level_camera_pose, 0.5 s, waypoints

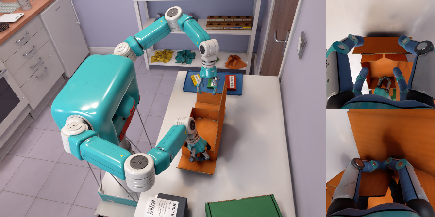R 83 962 633, 38 92 -10, -47 29 83, 1, tips 0 -9 120, 7 0 118, 0 6 118, -7 0 119. L 133 840 947, -2 98 -18, 88 10 46, 79, tips 0 47 123, 46 0 124, 0 -45 123, -45 0 123. Base. Camera 973, -8 71 70, 99 11 0
R521741408538592490453529583001t500500500i500500500m500500500r500500500 L533710487498598482588510546079t500500500i500500500m500500500r500500500 B500500500

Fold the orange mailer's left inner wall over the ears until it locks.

R520745408538592488453530583000t500523481i471500473m500469471r529500472 L541712497498598482588511547062t500490499i488500499m500512499r512500499
